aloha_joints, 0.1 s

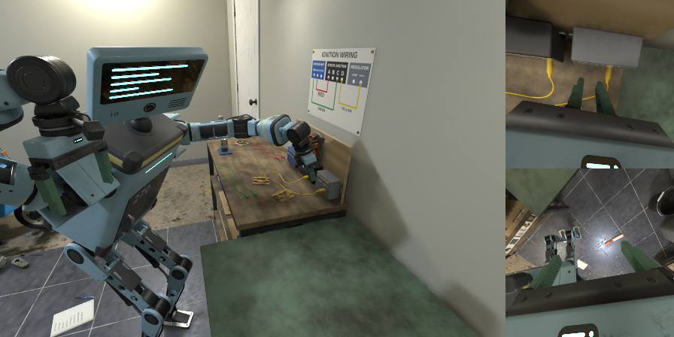R joints 63 135 7 123 -33 100 -152, 240 -360 332, 0 0 -100, 0 -100 0, 110. L joints 122 28 -84 66 71 -86 58, 704 244 97, 32 12 -94, 36 -93 0, 22. Torso joints 363. Base. Camera 647 -702 575, -18 88 -43, 98 20 -1
[2.127, 0.495, -1.462, 1.159, 1.247, -1.508, 1.021, 0.20, 1.094, 2.348, 0.127, 2.154, -0.568, 1.752, -2.648, 1.00, 0.363, 0.000, 0.000, 0.000]

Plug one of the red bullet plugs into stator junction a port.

[2.106, 0.675, -1.428, 1.336, 1.279, -1.493, 0.881, 0.20, 1.095, 2.348, 0.126, 2.153, -0.568, 1.753, -2.648, 1.00, 0.363, 0.000, 0.000, 0.000]
